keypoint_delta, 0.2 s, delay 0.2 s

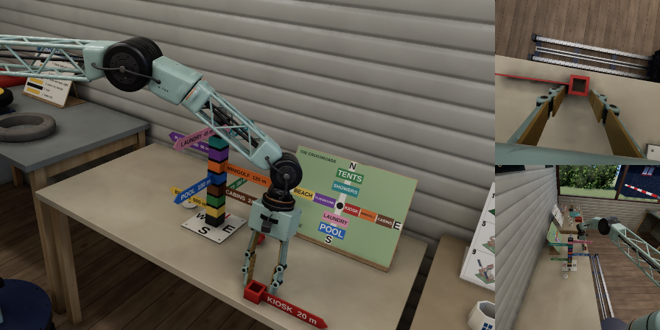R 101 804 886, -11 98 -18, -86 0 51, 66. Camera 839, 4 44 90, 100 -8 0

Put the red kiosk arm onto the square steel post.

R500500500473501516528501483
